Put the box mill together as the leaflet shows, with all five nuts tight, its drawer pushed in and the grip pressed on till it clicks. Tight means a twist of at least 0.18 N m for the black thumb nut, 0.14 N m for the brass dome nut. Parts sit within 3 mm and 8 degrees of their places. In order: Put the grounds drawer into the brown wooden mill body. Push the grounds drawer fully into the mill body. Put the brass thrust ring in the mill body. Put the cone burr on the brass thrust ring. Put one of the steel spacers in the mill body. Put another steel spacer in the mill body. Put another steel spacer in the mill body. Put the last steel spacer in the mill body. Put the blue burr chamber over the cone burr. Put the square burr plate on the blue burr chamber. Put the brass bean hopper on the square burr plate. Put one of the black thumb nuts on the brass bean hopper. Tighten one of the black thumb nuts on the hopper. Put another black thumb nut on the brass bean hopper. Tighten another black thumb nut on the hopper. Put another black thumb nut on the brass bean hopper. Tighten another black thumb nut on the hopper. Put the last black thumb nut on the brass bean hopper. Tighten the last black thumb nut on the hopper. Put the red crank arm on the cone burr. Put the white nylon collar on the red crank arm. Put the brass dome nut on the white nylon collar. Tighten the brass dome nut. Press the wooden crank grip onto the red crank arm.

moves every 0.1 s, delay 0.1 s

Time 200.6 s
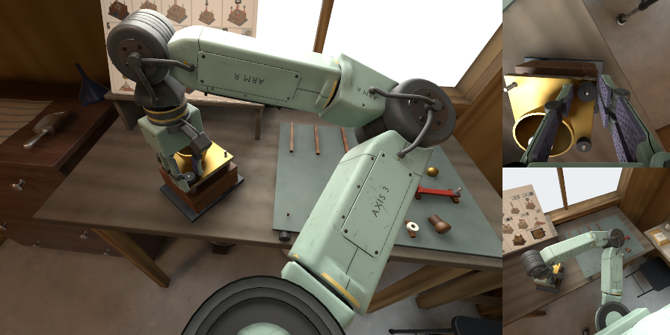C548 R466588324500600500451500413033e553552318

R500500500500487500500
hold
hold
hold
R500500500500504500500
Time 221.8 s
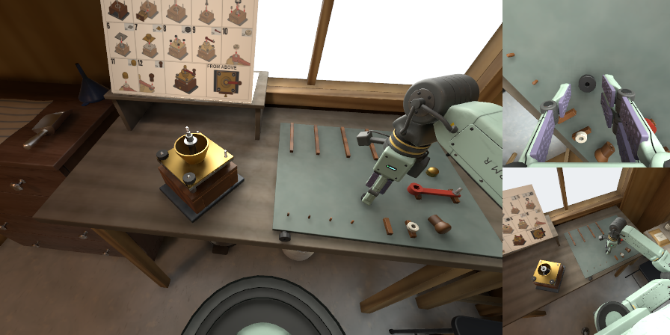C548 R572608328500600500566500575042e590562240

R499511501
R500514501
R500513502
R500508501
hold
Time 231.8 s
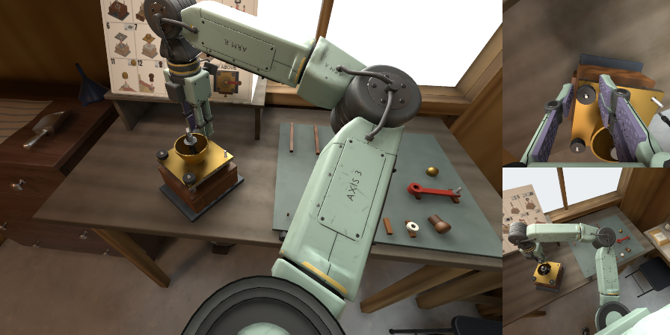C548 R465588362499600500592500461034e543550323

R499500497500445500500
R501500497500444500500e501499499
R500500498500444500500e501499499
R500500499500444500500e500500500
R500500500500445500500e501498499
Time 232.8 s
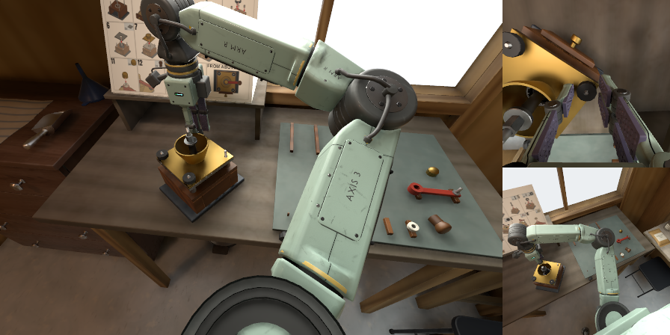C548 R465588361500600500497500600034e544550323

R500500501500445500500
R500499501500445500500e500500500
R500500500500445500500e499499500
R500500500500446500500e500500500
R499500502500445500500e499498500
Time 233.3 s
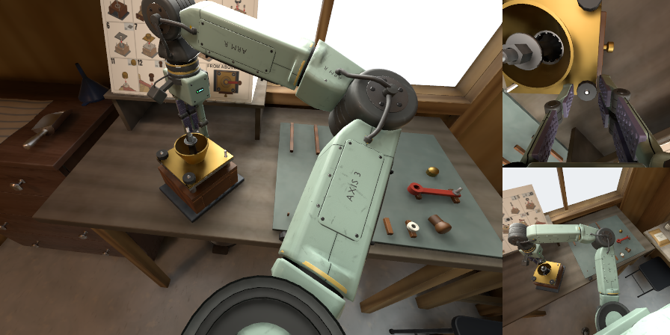C548 R465588361500600500410500543034e544550323

R499500503500445500500
R499500503500444500500e498499501
R499500502500445500500e498497500
R500500499500444500500
R500500496500449500466
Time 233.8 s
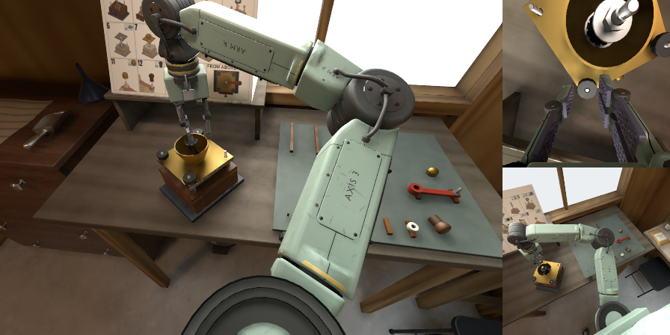C548 R465588362500600500411500455034e543550324

R500500497500468500500
R500500499500487500500
hold
hold
hold
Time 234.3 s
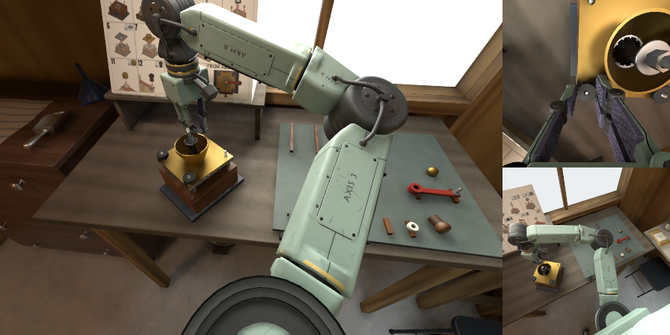C548 R465588361500600500435500424025e543553324

R500500500500504500500
R500500500500523500500
R500500500500543500500
R500500500500553500500
R500500500500556500500e501481492
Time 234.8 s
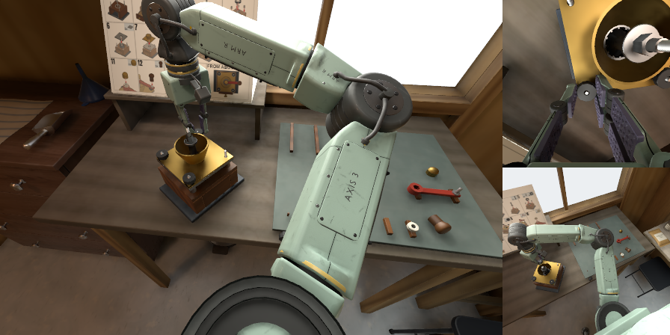C548 R465588361500600500410500456024e544549323

R500500500500557500500
R500500500500557500500
R500500500500556500500
R500500500500556500500e500494497
R500500500500556500500
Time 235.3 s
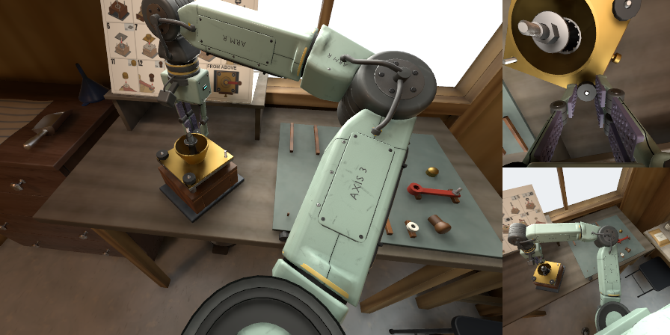C548 R465588361500600500415500553024e544541319

R500500500500557500500e499501501
R500500500500557500500e500500500
R500500500500556500500e500504502
R500500500500556500500
R500500500500556500500e500503501
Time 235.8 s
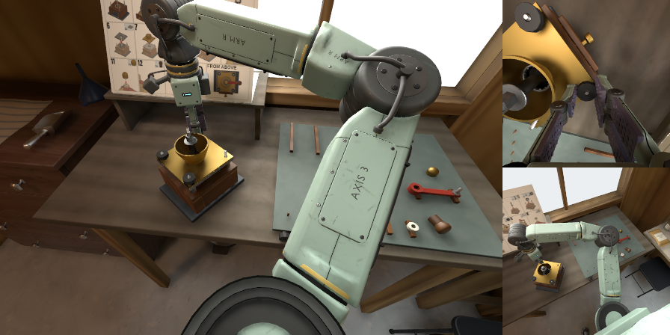C548 R465588361500600500502500600024e544540319

R500500500500555500500
R500500500499556500500e500501501
R500500500499556500500e500500501
R500500500500557500500e500503502
R500501500500556500500e500501500
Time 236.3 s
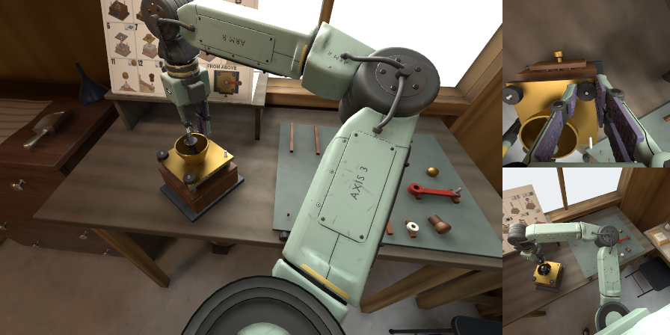C548 R465588361500600500586500552024e544541319

R500501500500555500500e500502501
R500501500500556500500e500500500
R500501500499557500500e499497499
R500501500499556500500e500500500
R500501500500557500500e500500500
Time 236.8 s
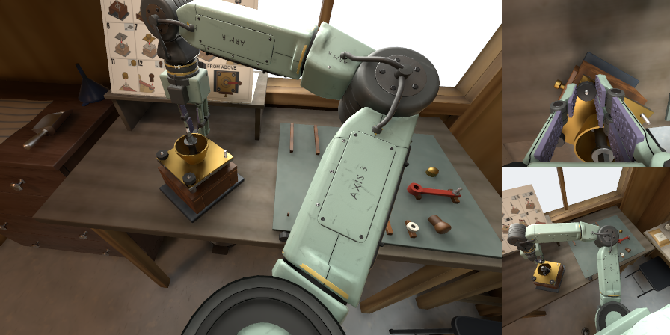C548 R465588361500600500584500446024e544540319

R500501500500555500500e500503501
R500501500500556500500
R500501500500556500500e499488494
R500501500500553500510e500497499
R500501500500535500500
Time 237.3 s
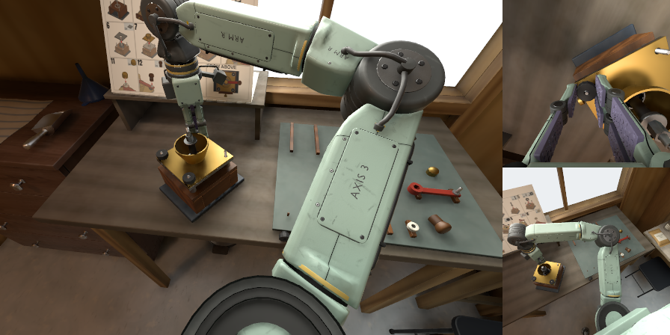C548 R465588361500600500500500400025e544538318

Re501505502
hold
R500499500500500500500
hold
hold
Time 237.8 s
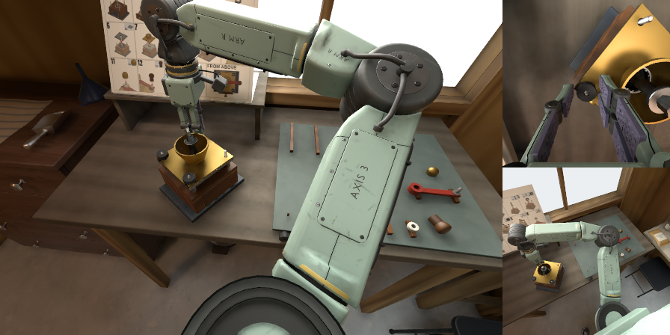C548 R465588361500600500489500401034e544539318

hold
R501500501500477500500
R501500502500455500500
R501501502500445500500
R501501502500444500500
R500500501500443500500e498519509
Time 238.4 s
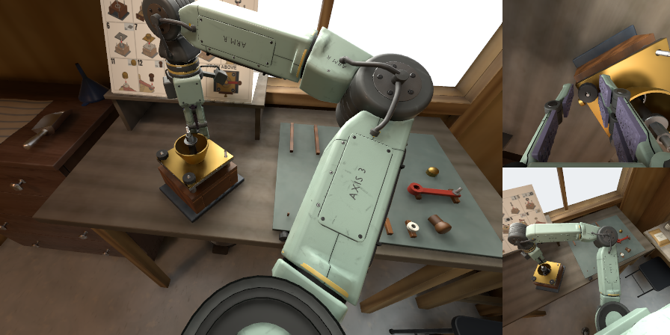C548 R465588361500600500548500412034e544546321

R499500500500444500500
R499500499500444500500e499503502
R499500498500443500500
R499500497500444500500e500497499
R499501497500444500500e501499499
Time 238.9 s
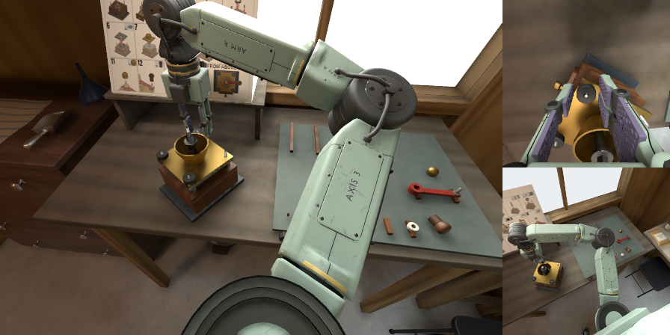C548 R465588361500600500600500496034e544550323

R500500498500445500500e500500500
R501499499500444500500e501498499
R501500500500444500500
R501500500500443500500e500500500
R500501501500444500500e500499499
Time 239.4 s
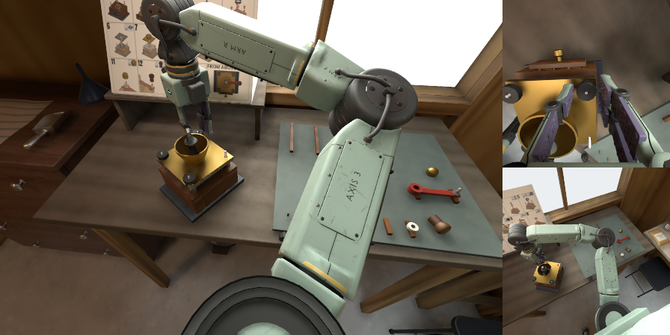C548 R465588360500600500548500588034e544550323

R500500501500445500500e500500500
R500500500500443501500e501498499
R500500500500444501500
R501500500500443500500e500501500
R500500500500443500500e499499500
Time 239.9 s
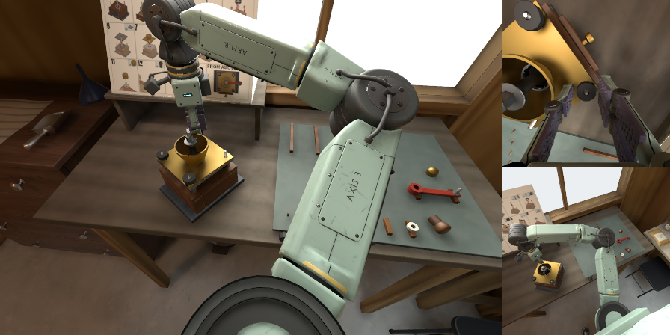C548 R465588361500600500460500592034e544550323

R500500501500444500500e499499500
R500500501500445500500e499496499
R500500502500444500500
R499499503500443500500e499501501
R498500503500445500500e498499501
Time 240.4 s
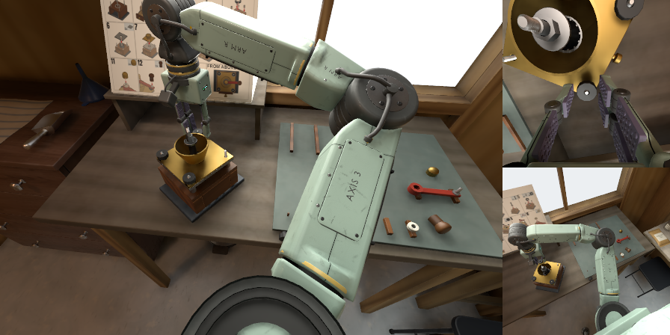C548 R465588361500600500401500514034e544550323

R498500502500444500500
R499500499500444500500e500503501
R501501497500447500466e502498498
R502500497501467500500
hold
